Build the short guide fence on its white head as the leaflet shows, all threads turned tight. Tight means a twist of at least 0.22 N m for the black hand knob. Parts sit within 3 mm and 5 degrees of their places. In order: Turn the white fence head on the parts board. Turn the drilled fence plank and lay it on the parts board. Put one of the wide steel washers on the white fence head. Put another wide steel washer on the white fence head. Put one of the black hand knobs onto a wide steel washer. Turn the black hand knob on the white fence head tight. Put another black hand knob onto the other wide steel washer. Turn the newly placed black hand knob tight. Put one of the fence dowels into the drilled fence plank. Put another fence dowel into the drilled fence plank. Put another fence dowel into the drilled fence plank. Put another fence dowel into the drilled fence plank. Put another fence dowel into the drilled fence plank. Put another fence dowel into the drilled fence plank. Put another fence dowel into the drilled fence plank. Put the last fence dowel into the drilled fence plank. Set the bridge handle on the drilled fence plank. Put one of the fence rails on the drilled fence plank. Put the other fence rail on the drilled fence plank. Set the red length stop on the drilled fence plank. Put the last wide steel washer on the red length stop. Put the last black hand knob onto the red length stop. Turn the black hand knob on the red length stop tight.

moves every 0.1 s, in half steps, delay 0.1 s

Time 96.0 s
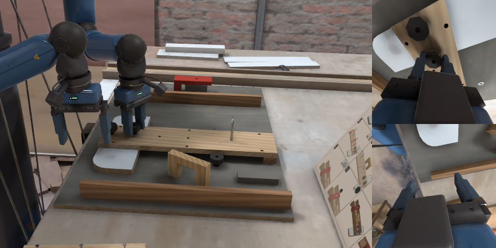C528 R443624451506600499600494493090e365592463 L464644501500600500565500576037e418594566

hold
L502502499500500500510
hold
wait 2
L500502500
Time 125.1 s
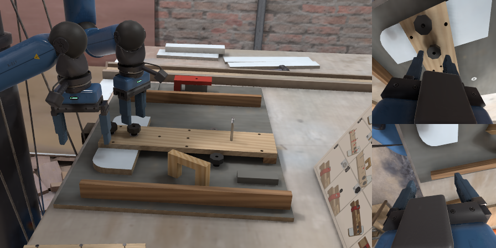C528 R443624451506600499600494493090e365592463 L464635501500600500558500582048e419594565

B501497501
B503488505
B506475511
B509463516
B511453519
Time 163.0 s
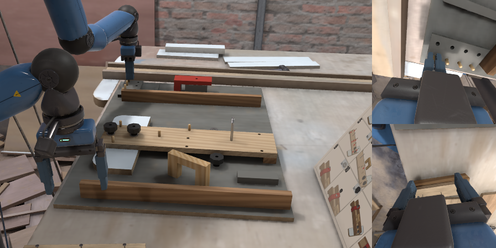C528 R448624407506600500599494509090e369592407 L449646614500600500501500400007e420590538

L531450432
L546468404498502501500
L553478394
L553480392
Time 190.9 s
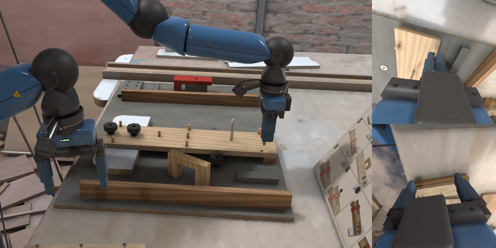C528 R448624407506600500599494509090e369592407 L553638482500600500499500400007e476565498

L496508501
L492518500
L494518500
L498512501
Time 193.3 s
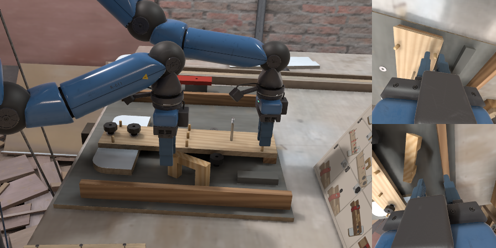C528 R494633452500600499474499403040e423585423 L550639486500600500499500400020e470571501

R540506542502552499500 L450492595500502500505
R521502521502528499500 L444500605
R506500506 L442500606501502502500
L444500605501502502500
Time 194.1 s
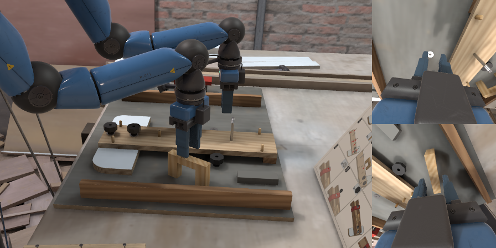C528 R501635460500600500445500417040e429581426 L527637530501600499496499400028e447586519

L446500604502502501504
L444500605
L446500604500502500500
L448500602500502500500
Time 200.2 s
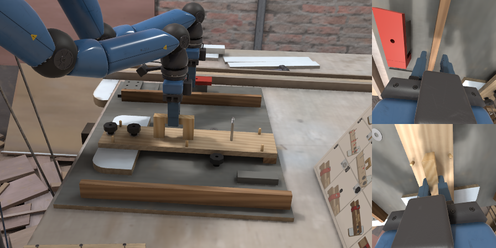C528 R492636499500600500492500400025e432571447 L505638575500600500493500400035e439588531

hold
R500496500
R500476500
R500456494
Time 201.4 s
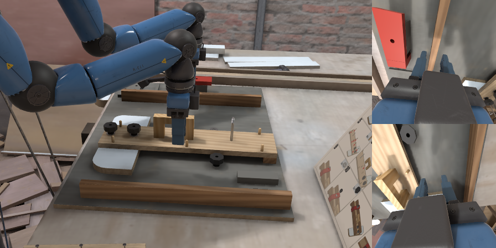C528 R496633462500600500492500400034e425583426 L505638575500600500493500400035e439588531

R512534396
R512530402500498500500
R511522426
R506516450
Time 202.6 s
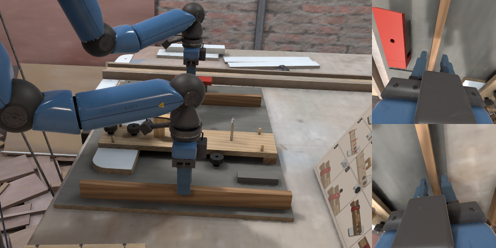C528 R499648438500600500493500400034e422586417 L505638575500600500493500400035e438588531

R500520500
hold
hold
R500498500500500500466
hold
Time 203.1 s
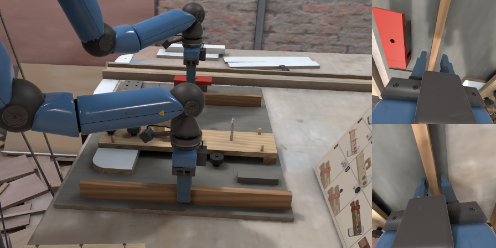C528 R499651438500600500493500400034e422586417 L505638575500600500493500400035e438588531

hold
hold
hold
hold
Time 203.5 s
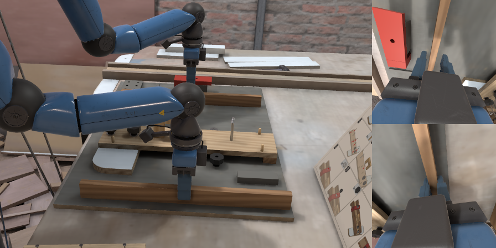C528 R499651438500600500493500400018e423586417 L505638575500600500493500400035e439588531

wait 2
R500496500
R499490502
R500472515
R500456534
R502456566
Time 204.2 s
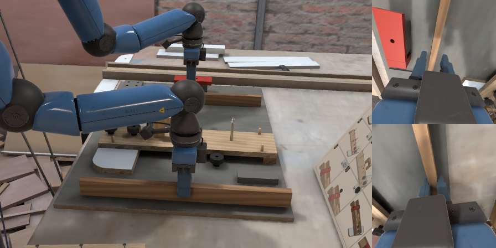C528 R499647440500600500493500400018e423586418 L505638575500600500493500400035e439588531

R502466596
R502472610
R503472612500500500500
R501472606
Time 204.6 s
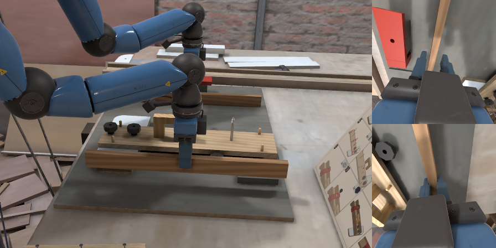C528 R500639465500600499492499400018e429580429 L505638575500600500493500400035e438588531

R501474598
R500480575
R499484552
R499490525
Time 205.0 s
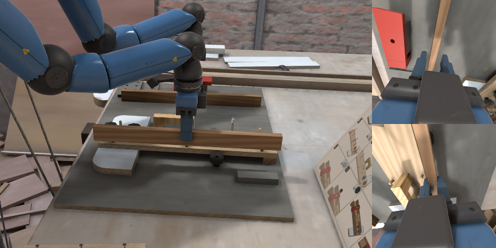C528 R500635481500600499492499400018e434574438 L505638575500600500493500400035e439588531

R500496506
hold
hold
hold
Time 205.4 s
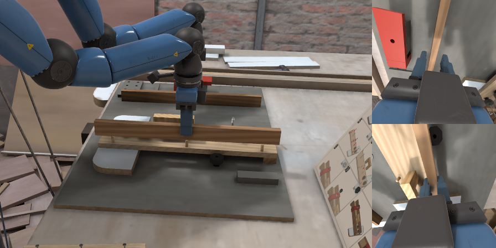C528 R500634483500600500492500400018e434574439 L505638575500600500493500400035e438588531

hold
R500500508
R503502516
R503504518499498498500
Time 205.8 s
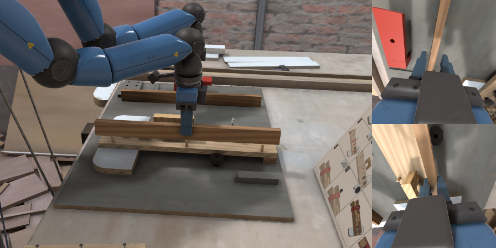C528 R501635485500600500492500400018e435573440 L505638575500600500493500400035e438588531

R500506513
R500504506500502500500
R501502502500504500500
R500500500
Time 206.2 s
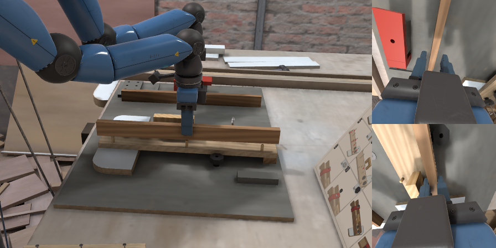C528 R501636487500600499492499400018e435572441 L505638575500600500493500400035e439588531

hold
hold
R500500500
R498504501
R498506501
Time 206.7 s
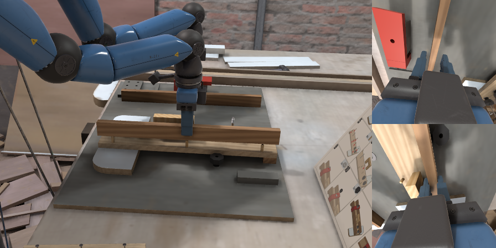C528 R501637487500600499492499400018e435572441 L505638575500600500493500400035e439588531

R500506500
R500506500
R499508498
hold
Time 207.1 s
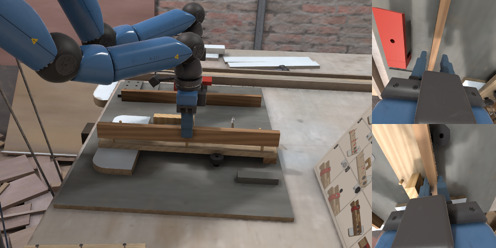C528 R501639487500600499492500400018e435572441 L505638575500600500493500400035e438588531

hold
hold
hold
hold
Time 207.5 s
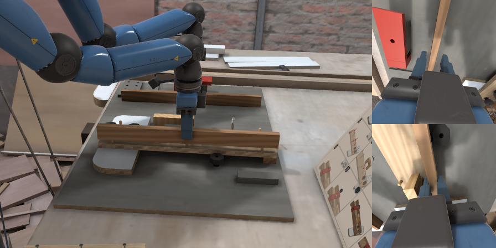C528 R501639487500600499492500400018e435572441 L505638575500600500493500400035e438588531

R500508500 L500512500
R500518500 L499522498
R500514500 L499516498
R500508500500500500511
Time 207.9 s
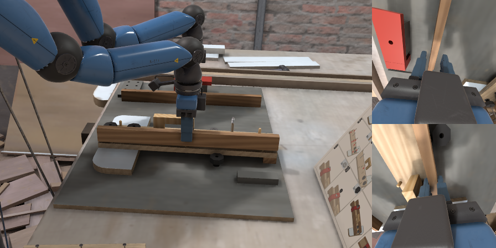C528 R501642487500600499491499400018e436571441 L505641575499600500493500400035e438588530

hold
hold
hold
hold
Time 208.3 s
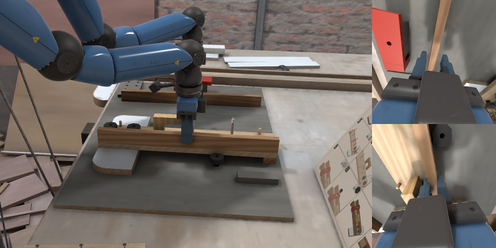C528 R501642487500600500491500400026e436571442 L505641575500600500493500400035e438588530

hold
hold
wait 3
R498496501
R498480501
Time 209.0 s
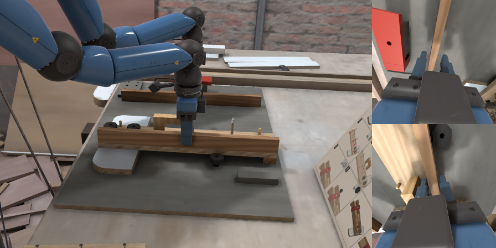C528 R501642487500600499491499400029e436571442 L505641575500600500493500400035e438588530

R500460500
R500444500
R496440495
R476458476
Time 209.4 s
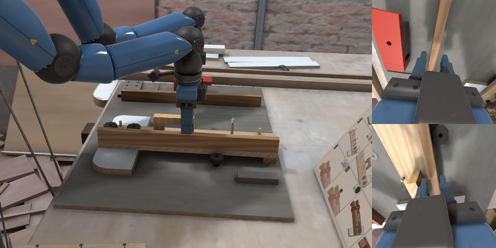C528 R500630486501600500491500400029e435572441 L505641575500600500493500400035e438588530

R454482453
R440510435
R432528427
R429536426
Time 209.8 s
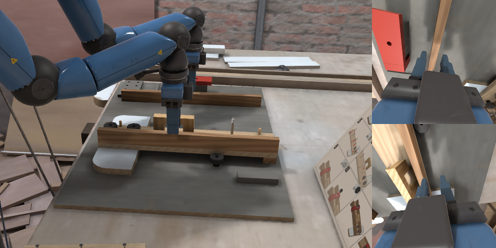C528 R488632474501600500491500400029e422584430 L505641575500600500493500400035e438588531

R429538426
R432536429
R438532435
R454524451
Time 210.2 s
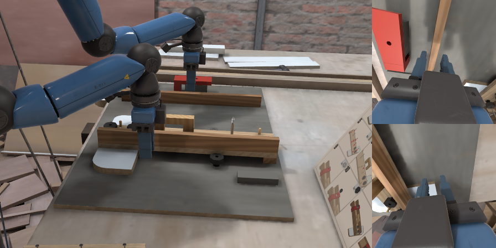C528 R473639458501600500492500400029e405592418 L505641575500600500493500400035e438588531

R469516468
R485508484
R494502495
hold
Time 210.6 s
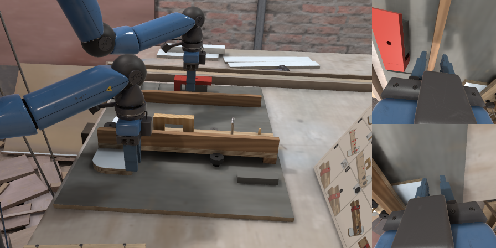C528 R469641453501600500491500400029e400593414 L505641575500600500493500400035e438588530

hold
L499522498
L499542498
L500544500
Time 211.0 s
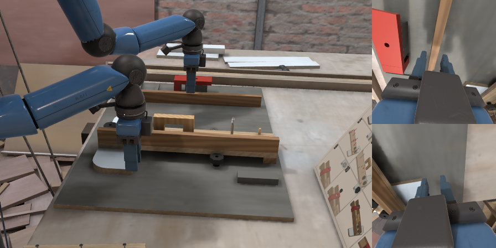C528 R469642454500600499491499400029e400593414 L505646574499600500493500400035e438588530

L500534500
L500520500
hold
hold
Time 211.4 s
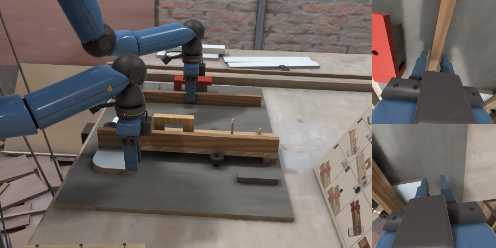C528 R469642454500600499491499400029e400593414 L505651575500600500493500400035e438588530

L500498500499502498465
hold
L500500500500500500500
hold
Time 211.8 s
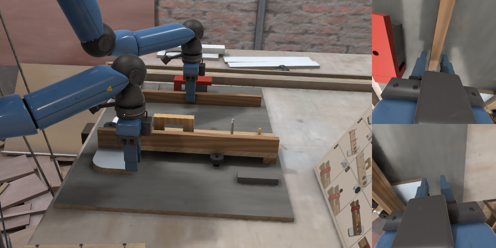C528 R469642454500600499491499400029e400593414 L505651574500600500493500400018e438588530

L500498500
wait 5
L500496500
hold
hold
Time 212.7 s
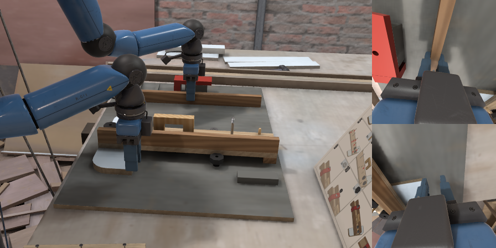C528 R469642454500600499491499400029e400593414 L505651575500600500493500400018e438588530

hold
L500484500
L499468496
L499458475
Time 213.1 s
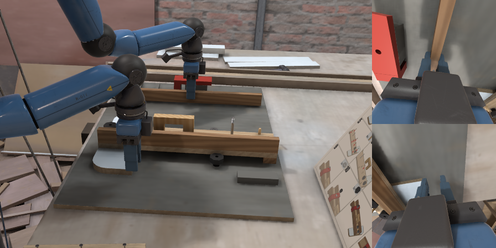C528 R469642454500600499491499400029e400593414 L505647574500600500493500400018e438588530

L500456452500498500500
L497466423
L497478403500498500500
L497482394
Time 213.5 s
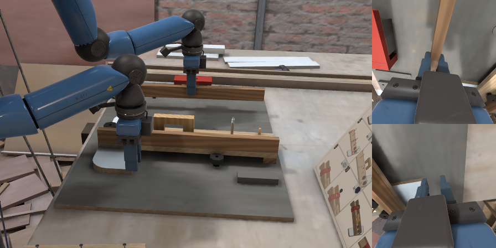C528 R469642454500600499491499400029e400593414 L504640559500600501494501400018e433590523

L499482394498498501500
L499484394498496501500
L497484396
L498486398498498501500
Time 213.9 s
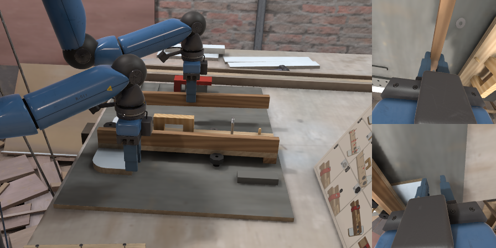C528 R469642454500600499491499400029e400593414 L504636535500600501497501400018e427592516

L498486406
L499488429
L500492452
L499496475
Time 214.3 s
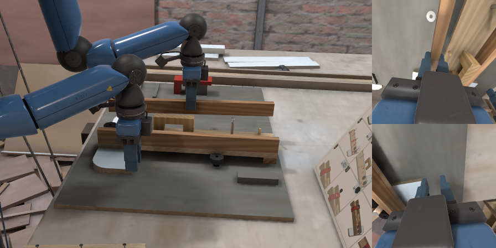C528 R469642453500600499491499400029e400593414 L504634518500600500497500400018e426593513

L500498494500498500500
L500498500
hold
L499498496500502500500
